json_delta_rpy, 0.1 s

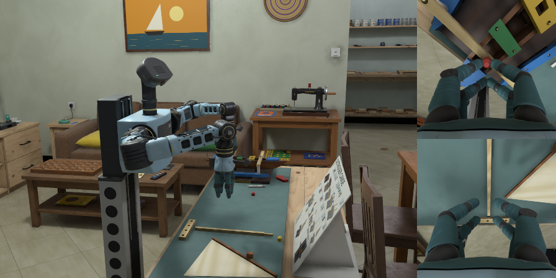R 435 -338 160, 0 1 -100, -3 -100 -1, 23, tips 19 -19 131, 19 19 131, -19 20 131, -19 -20 131. L 338 323 125, -1 1 -100, 70 -72 -1, 10, tips 19 14 130, 19 -13 130, -19 -5 128, -19 7 128. Base. Camera 682 -1753 687, -20 95 -23, 98 20 -2

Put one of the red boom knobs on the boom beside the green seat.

{"left": {"position": {"x": 0.0, "y": 0.2, "z": -1.3}, "grip": 0.00}}
